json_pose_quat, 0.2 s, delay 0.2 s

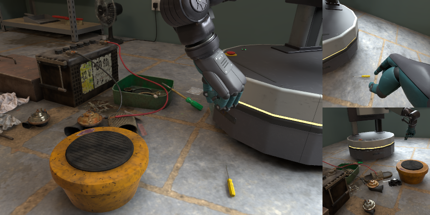R 483 230 267, -11 -38 -92, -62 75 -24, 10, tips 15 27 122, 15 68 123, 6 36 87, -9 31 78, -18 32 70. Camera 793 685 517, -31 -84 -45, -94 34 3
{"arm": {"position": [0.483, 0.230, 0.267], "rotation": [0.116, 0.314, -0.927, 0.168], "gripper": 0.010, "thumb": [0.015, 0.027, 0.122], "index": [0.015, 0.068, 0.123], "middle": [0.006, 0.036, 0.087], "ring": [-0.009, 0.031, 0.078], "little": [-0.018, 0.032, 0.070]}}

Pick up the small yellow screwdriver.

{"arm": {"position": [0.444, 0.255, 0.268], "rotation": [0.132, 0.446, -0.876, 0.128], "little": [-0.017, 0.032, 0.070]}}
